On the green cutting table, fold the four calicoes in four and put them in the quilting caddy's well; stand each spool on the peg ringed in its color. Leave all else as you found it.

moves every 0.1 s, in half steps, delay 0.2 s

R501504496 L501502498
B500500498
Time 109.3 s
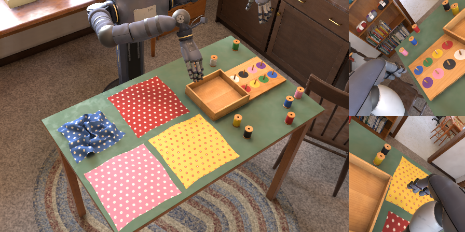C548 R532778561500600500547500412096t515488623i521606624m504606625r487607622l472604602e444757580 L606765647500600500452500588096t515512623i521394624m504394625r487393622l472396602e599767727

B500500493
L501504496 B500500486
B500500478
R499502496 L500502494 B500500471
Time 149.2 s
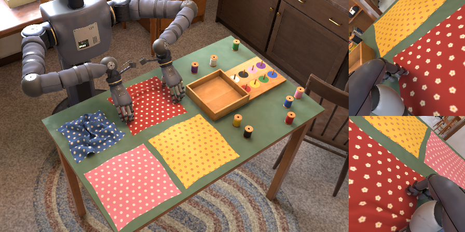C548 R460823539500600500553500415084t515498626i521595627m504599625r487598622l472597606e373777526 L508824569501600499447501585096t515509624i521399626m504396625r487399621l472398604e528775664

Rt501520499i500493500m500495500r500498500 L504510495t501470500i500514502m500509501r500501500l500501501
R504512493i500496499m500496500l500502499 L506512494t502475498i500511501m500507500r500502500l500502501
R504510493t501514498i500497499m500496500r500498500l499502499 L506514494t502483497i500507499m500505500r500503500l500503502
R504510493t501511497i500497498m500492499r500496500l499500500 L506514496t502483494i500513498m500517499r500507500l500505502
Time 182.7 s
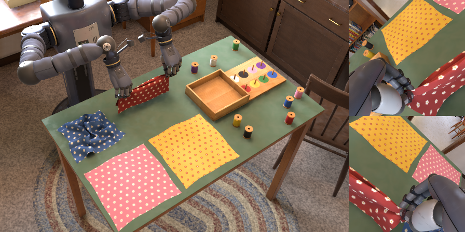C548 R459793539492599511563514423000t515544622i521557625m504553624r488550622l473552610e373762529 L503793571493599511446486583000t515454622i521442625m504446624r488449622l473447610e525763657

R492516510508500507500 L492516510509500505500
R500516500508500507500 L500516500509500505500
R506518494506500506500 L504518493509500505500
R508518488505498504500 L509518486507500504500
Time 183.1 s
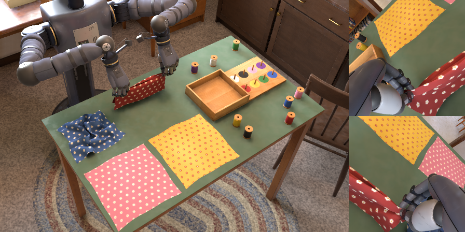C548 R456796543488598516562520424000t515544622i521557625m504553624r488550622l473552610e372763528 L500796575489598517446480582000t515454622i521442625m504446624r488449622l473447610e526764658

R512516483505498504500 L512518483505500504500
R516516478505500504500 L515518480
R519518475 L519518477504500501500
R520520473503500503500 L522520474504500501500e494498479
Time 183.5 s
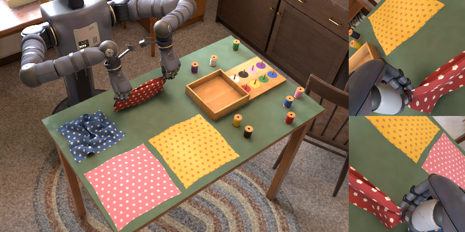C548 R458799540483596520562526426000t515544622i521557625m504553624r488550622l473552610e374765528 L502799572486596522447474581000t515454622i521442625m504446624r488449622l473447610e525765655

R520522471503500503500 L520522471503500503500
R522524472503500503500 L521522469503500503500
R523526470 L523526470504500501500
R523528470504500501500 L523526470504500501500
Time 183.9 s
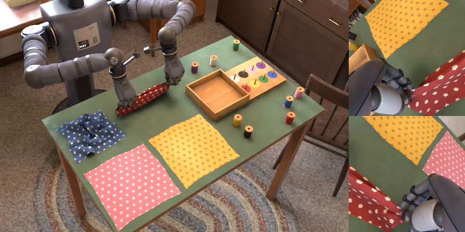C548 R462803534481595523561530426000t515544622i521557625m504553624r488550622l473552610e377767529 L506803567484596525448470580000t515454622i521442625m504446624r488449622l473447610e525766651

R521528469504500501500 L523528470503500503500
R521528469503500503500 L521530469503500503500
R523530470 L521530469
R523530470 L523530470
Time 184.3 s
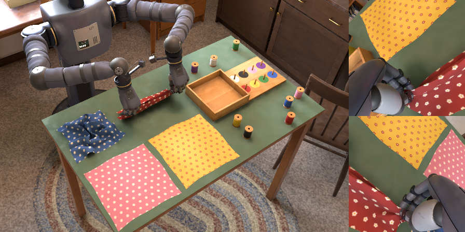C548 R467808528479594526560533427000t515544622i521557625m504553624r488550622l473552610e382770530 L511808560482594528449467579000t515454622i521442625m504446624r488449622l473447610e523769645

R523530470500500500500 L523528470500500500500
R520528471 L520528471
R520528473 L520528471
R520524473 L520526473
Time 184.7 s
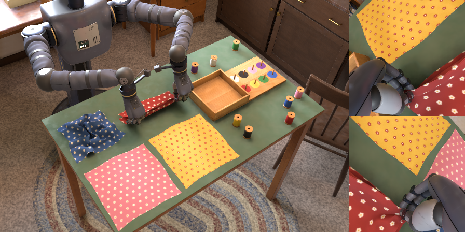C548 R472814522478594527560534428000t515544622i521557625m504553624r488550622l473552610e387773531 L516814554481594529449466579000t515454622i521442625m504446624r488449622l473447610e522772640

R519522475 L519524475e489500477
R517520474 L519520477
R516516478 L516514478
R513510481 L513510481
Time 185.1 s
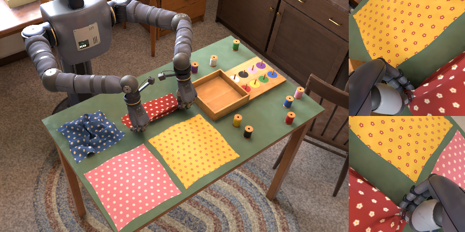C548 R476819516478594527560534428000t515544622i521557625m504553624r488550622l473552610e392775533 L520819548481594529449465579000t515454622i521442625m504446624r488449622l473447610e519774634

R511508487 L509506486
L504504493
hold
L500502500
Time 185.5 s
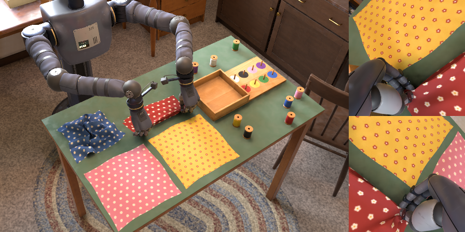C548 R479821512478594526560534428000t515544622i521557625m504553624r488550622l473552610e396776535 L522821545481594529449466579000t515454622i521442625m504446624r488449622l473447610e517774630

R500500500
hold
Rt503522489i499483493m500495498r500501500l500501500 Lt503479489i499517493r500499500l500499500
Rt502510495i499492496m500501499r500506501l499505500 Lt502491495i499508496m501499499r500494500l499495500
Rt500491501i499505499m500510501r500514501l498514501 Lt500511501i500496499m500490501r500487501l499490500
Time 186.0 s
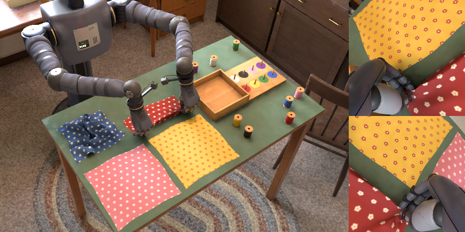C548 R479821512478594526560534428000t515544622i521557625m504553624r488550622l473552610e396776535 L523821544482594529449466579000t515454622i521442625m504446624r488449622l473447610e517775630

Rt500481502i499512500m500515501r500516500l500517500 Lt500521503i500489500m500488501r500483501l499484500
Rt500478503i500513501m500514502r500510499l501510499 Lt500524503i500488500m500486501r500489499l499488500
Rt500486502i500509501m500508501r500507499l501506499 Lt500515502i500492501m500493501r500493499l501492500
Rt500495500i500502500m500502500r500504500l500504500 Lt500505500l501496499
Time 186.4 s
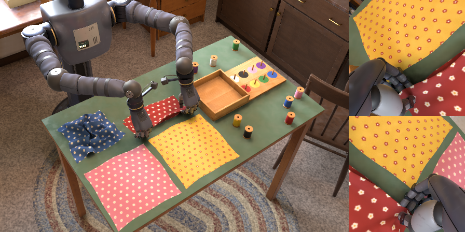C548 R479821512478594526560534428017t515533623i521564625m504565625r488565622l472567610e396776535 L523821544482594529449466579016t515467624i521435625m504436625r487434623l472434610e517775630

hold
hold
hold
hold
hold
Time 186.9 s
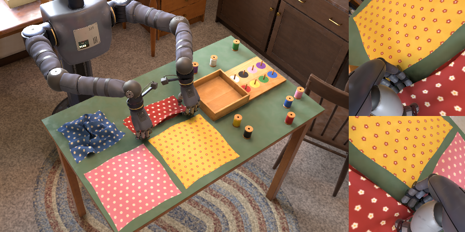C548 R479821512478594526560534428030t515524624i521569625m504569625r488570622l472572610e396776535 L523821544482594529449466579031t515476624i521430625m504431626r487430622l472428609e517775630

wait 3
R503500497 L503500497
R507498492 L507496492
R508492488 L508492488
R509486486t500498500i500503500m500502500r500503500l501503500 L509488486t500502501i500498500m500497500r500497500l500497500
R512478483 L512478483
R512474483t500494500i500506500m500506500r500506500l500506499 L512472485498502499500t500505500i500495500m500494500r500494500l500494500
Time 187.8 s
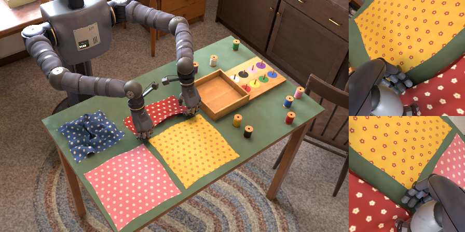C548 R480820511478594526560534428030t515524624i521569625m504569625r488570622l472572610e398776537 L524820543482594529449466579031t515476624i521430625m504431626r487430622l472428609e516774628

R508476490497492497500t500486500i500513500m500513500r500512500l500513500 L510474491494508498500t500513500i500487500m500488500r500488500l500489500
R502478494494486492500m500512500r500512500l500511500 L506478496492514497500m500488500r500489500l501491501
R498470495493484489500 L508470503491516497500r500492500
R492462493494484492500l500502499 L510462508489516496500l500497500
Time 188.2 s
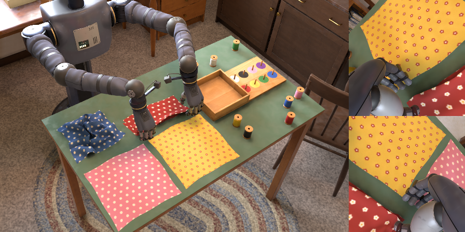C548 R482815508479594525562533429044t515518624i521577625m504576625r487577622l472580610e402773540 L526814540483595528451467581044t515482625i521424626m504423626r487423622l472421609e514772625

R487458495494484492500 L514456515489516496500
R480456495494484492500l500501500 L518454521491516497500
R474456495492484491500 L518456527491516497500
R468460495494484492500 L516462533491516497500e520480541
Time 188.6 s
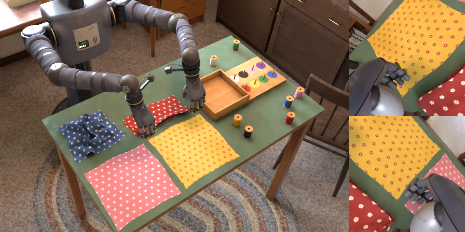C548 R481807506482597519572526435060t515509624i521584625m504584625r487585622l472587609e397770537 L529807541488597522460475588060t515490625i521416626m504415626r487415622l473414609e516770630

R465464498494484492500 L517464537490516499500
R462464500494484492500 L518464540490516499500
R461466503494484492500 L517468542491516497500
R458468505494484492500 L515470543491518497500
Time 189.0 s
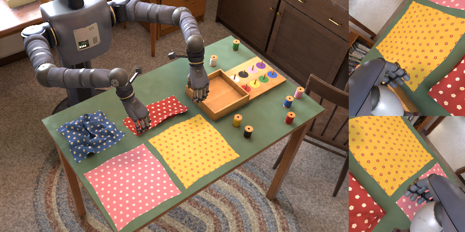C548 R475798505487598512581518444060t515509624i521584625m504584625r487585622l472587609e386768532 L532798547493598516470482594060t515491625i521416626m504415626r487415622l472413609e520767639

R458472505494484492500 L514472545490518499500
R458474507494484492500 L512474546490516499500
R459480509496484492500 L510480546491516497500
R464484513496482492500 L505486542491516497500
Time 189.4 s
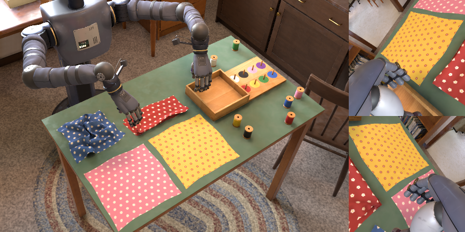C548 R466790505492600506588510453060t515509624i521584625m504584625r487585622l472587609e374767528 L536790556497600509483490598060t515491625i521416626m504415626r487415622l472413609e525768650

R473492512494482492500 L502492532490516499500
R482496511494486492500 L497496520492514499500
L499500510496508499500
hold
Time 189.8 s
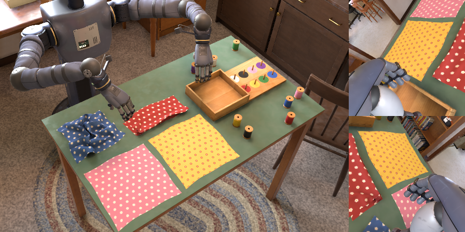C548 R459787507498600501593502464060t515509624i521584625m504584625r487585622l472587609e364768526 L537787564500600502494498600060t515491625i521416626m504415626r487415622l472413609e527770660

hold
hold
B502500500
B511500500
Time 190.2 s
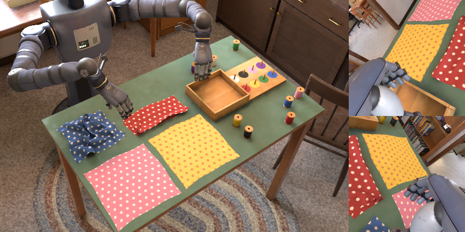C548 R458786508500600500594500467060t515509624i521584625m504584625r487585622l472587609e362769526 L537786566501600500498500600060t515491625i521416626m504415626r487415622l472413609e527770662

B526500500
B541500501
B552500501
B556500501
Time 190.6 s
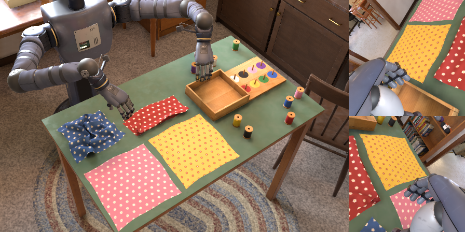C548 R459785506500600500594500467060t515509624i521584625m504584625r487585622l472587609e365769522 L538786564501600500498500600060t515491625i521416626m504415626r487415622l472413609e530770658

B554500501
B547500501
B535500501
B519500500
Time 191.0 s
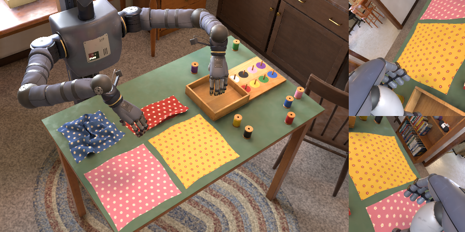C548 R475787485500600500594500467060t515509624i521584625m504584625r487585622l472587609e378769503 L553787543500600501497499600060t515491625i521416626m504415626r487415622l472413609e543770640

hold
hold
L494496506498500499500
hold
